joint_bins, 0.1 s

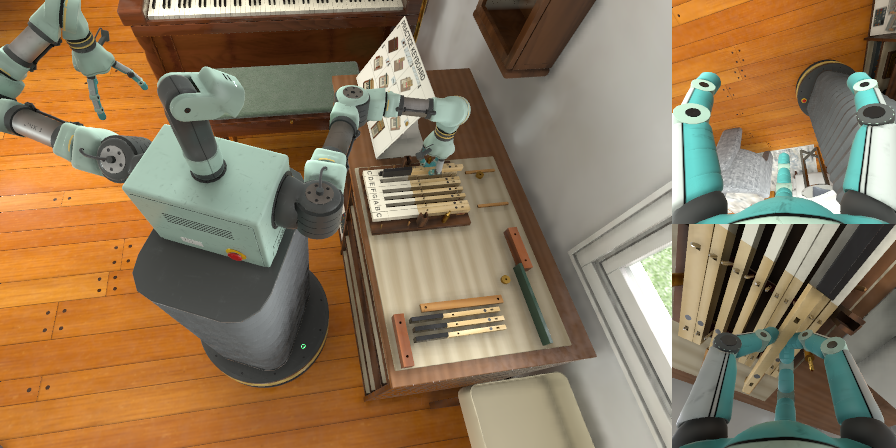R joints 81 -7 88 87 59 110 40, 467 -470 104, -7 -1 -100, 91 41 -7, 6, tips 0 -15 145, 5 7 142, -6 7 142. L joints 130 89 -100 123 -136 151 -76, 289 454 300, 0 0 -100, 64 -77 0, 142, tips 0 82 147, 71 -41 147, -71 -41 147. Torso joints 335. Base. Camera -339 -325 1082, 47 8 -88, 27 -96 5

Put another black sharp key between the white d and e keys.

128 128 128 128 128 128 128 25 128 128 128 128 128 128 128 128 128 128 128 128 128 128 128 128 255 128 128 128 128 128 128 128 128 128 128 128 128 128
